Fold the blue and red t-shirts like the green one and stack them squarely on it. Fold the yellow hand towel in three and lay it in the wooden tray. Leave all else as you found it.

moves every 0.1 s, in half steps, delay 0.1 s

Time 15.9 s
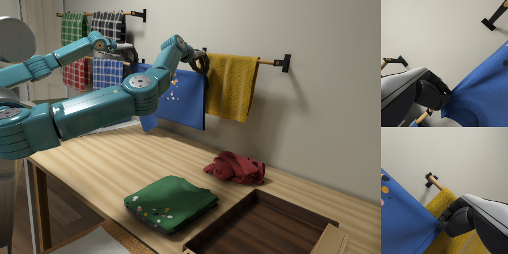C516 R517521526538579548549438562000t517544622i521558625m503555624e473530424 L432521594539579548451561438000t518457623i522442626m505445625e344531527

R490518486499500502500 L488518487499500502500
R486522481497500503500 L484522482497500503500
R482524476495500504500 L480524477495500504500
R479528473495500504500 L479528473493500504500
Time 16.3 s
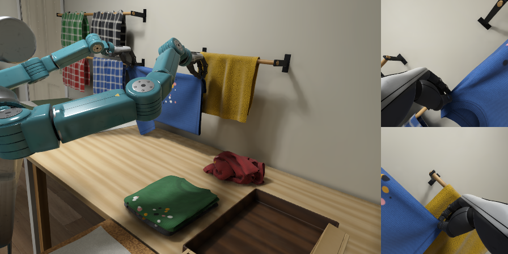C516 R515525523537580547550440563000t517544622i521558625m503555624e476533421 L430525591537580547450560437000t518457623i522442626m505445625e340534530

R477530472493500504500 L476528470493500504500
R476530470494500506500 L476530470494500506500
R476530470494500506500 L475532472495500506500
R477532472495500506500 L477532472495500504500
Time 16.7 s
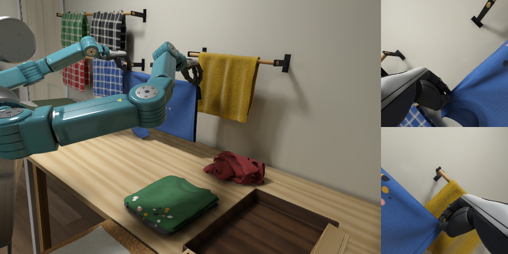C516 R509532516534584543552445565000t517544622i521558625m503555624e480536413 L424532584534584543448555435000t518457623i522442626m505445625e331539533

R477532473495500504500 L477532472493500504500
R479532473493500504500 L479530473493500504500e470506505
R479532471493500504500 L479532473495500506500
R477534472495500506500 L477534473495500506500
